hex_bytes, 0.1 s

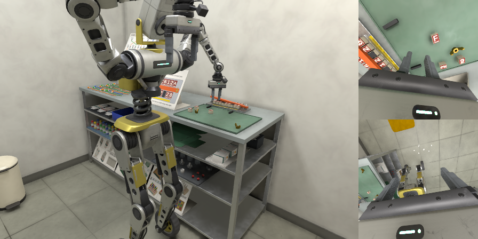R 11 59 750, 0 100 0, -64 0 -76, 110. L 257 374 1495, 0 100 1, -98 1 -20, 33. Base. Camera 1326, 1 34 94, 100 -2 0

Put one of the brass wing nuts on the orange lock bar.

80080080080080080000084794380B801805901B29800800800
